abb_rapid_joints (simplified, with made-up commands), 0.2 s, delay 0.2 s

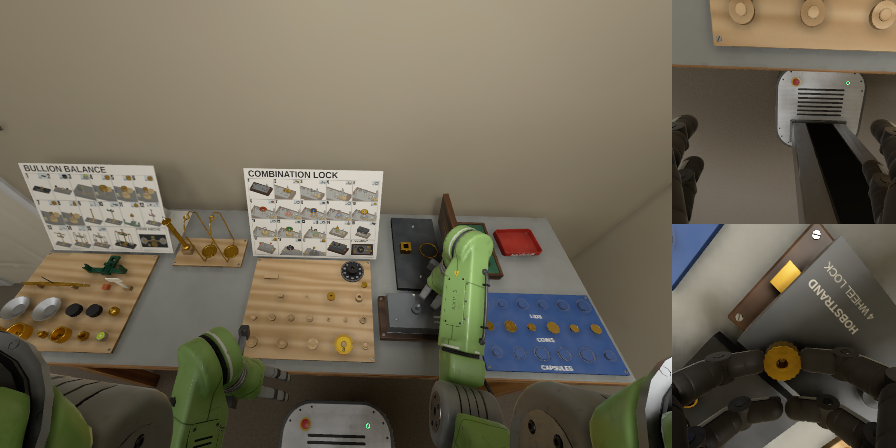R joints 11 -14 36 88 125 141 -23, 428 -267 71, 0 0 -100, -72 69 0, 20, tips 18 -19 130, 18 17 131, -18 8 128, -18 -9 127. L joints -6 -59 30 137 126 140 -138, 188 187 121, 0 0 -100, 0 -100 0, 126, tips 18 74 147, 18 -74 147, -18 -74 147, -18 74 147. Torso joints 804. Base. Camera 105 1 813, 61 2 -79, 2 -100 0
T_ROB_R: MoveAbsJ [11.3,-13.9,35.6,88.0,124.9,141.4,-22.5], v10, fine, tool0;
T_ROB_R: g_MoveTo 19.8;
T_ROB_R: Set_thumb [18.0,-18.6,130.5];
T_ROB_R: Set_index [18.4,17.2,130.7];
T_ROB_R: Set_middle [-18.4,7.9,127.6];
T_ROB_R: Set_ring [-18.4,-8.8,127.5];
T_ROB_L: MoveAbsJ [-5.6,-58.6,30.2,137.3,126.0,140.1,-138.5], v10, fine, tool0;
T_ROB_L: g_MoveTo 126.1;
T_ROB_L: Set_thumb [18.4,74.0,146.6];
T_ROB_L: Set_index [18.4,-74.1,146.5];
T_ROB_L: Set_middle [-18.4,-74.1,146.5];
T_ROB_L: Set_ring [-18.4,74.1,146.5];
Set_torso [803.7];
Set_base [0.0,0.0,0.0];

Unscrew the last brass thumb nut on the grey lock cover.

T_ROB_R: MoveAbsJ [11.0,-21.8,45.1,84.6,127.6,137.6,-74.7], v200, fine, tool0;
T_ROB_R: g_MoveTo 5.4;
T_ROB_R: Set_thumb [18.0,-16.0,129.5];
T_ROB_R: Set_index [18.4,13.0,129.0];
T_ROB_R: Set_middle [-18.4,12.0,129.0];
T_ROB_R: Set_ring [-18.4,-12.9,128.9];
Set_base [-0.1,-0.1,0.0];
